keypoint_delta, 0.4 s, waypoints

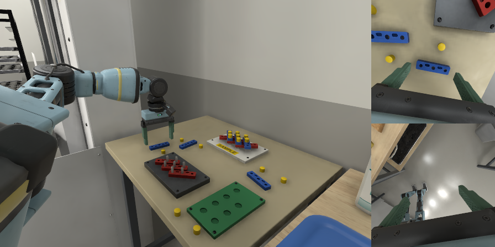R 102 92 -374, 0 100 0, 1 0 -100, 110. L -112 350 742, -1 100 0, -87 -1 -49, 96. Base. Camera 388, -1 36 93, 100 2 0

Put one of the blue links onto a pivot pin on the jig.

R500500500 L500520500
